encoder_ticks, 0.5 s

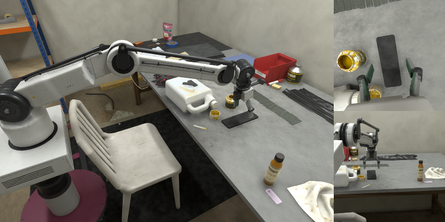R joints 16 73 104 4 77 -15, 984 -253 61, 24 0 -97, -1 -100 0, 92. Torso joints 201. Base. Camera 273 -856 713, 34 72 -60, 90 -44 -2
2228,2884,3232,2091,2919,1872,92,201,0,0,2048

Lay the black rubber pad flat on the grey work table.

2226,2914,3273,2090,2919,1874,88,201,0,0,2048
